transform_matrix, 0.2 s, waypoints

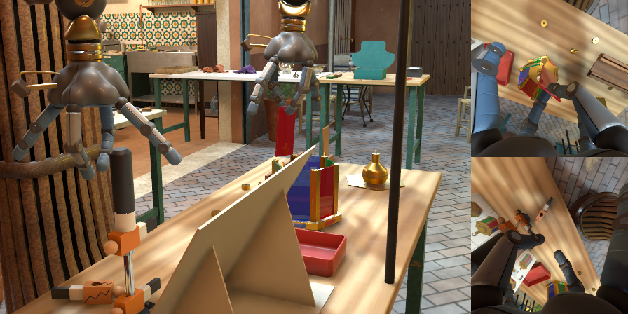R 416 -428 238, 0 0 -100, -25 97 0, 35, tips 0 -27 179, 146 0 157, 0 27 179, -146 0 158. L 578 91 272, -5 -7 -100, -93 38 2, 0, tips 0 8 178, 116 0 177, 0 -8 178, -116 0 177. Base. Camera 1033 -1124 474, -43 87 -24, 90 44 -2
right matrix: -0.968 -0.252 0.001 0.416 -0.252 0.968 -0.001 -0.428 -0.001 -0.001 -1.000 0.238; gripper: 0.035; thumb: 0.000 -0.027 0.179; index: 0.146 0.000 0.157; middle: 0.000 0.027 0.179; ring: -0.146 0.000 0.158
left matrix: -0.376 -0.925 -0.052 0.578 -0.923 0.379 -0.070 0.091 0.084 0.022 -0.996 0.272; gripper: 0.000; thumb: 0.000 0.008 0.178; index: 0.116 0.000 0.177; middle: 0.000 -0.008 0.178; ring: -0.116 0.000 0.177
base: 0.000 0.000 0.000

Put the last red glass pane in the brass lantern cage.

right matrix: -0.968 -0.252 0.001 0.416 -0.252 0.968 -0.001 -0.427 -0.001 -0.001 -1.000 0.238; gripper: 0.034; index: 0.146 0.000 0.158; middle: 0.000 0.027 0.178; ring: -0.146 0.000 0.157
left matrix: -0.376 -0.925 -0.051 0.578 -0.923 0.379 -0.070 0.095 0.084 0.020 -0.996 0.267; thumb: 0.000 -0.015 0.162; index: 0.116 0.000 0.176; middle: 0.000 0.025 0.152
